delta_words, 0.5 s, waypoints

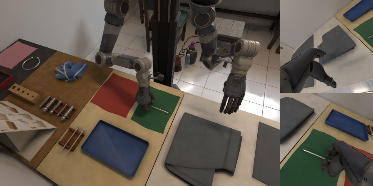R -6 785 481, 35 94 4, -46 21 -86, 3, tips 18 34 106, 18 61 108, 6 44 74, -10 41 66, -21 39 59. L 324 672 423, 0 100 0, 33 0 94, 96, tips 15 12 123, 21 -106 124, 4 -106 125, -13 -107 122, -28 -104 102. Base. Camera 800, -7 81 59, 100 9 0

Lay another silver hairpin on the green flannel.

R left 56 up 41 near 21 cw 12 tipleft 1 open 5t500496500i500503500m500500500r500500499l500500500 L left 1 tipaway 0 B500500500
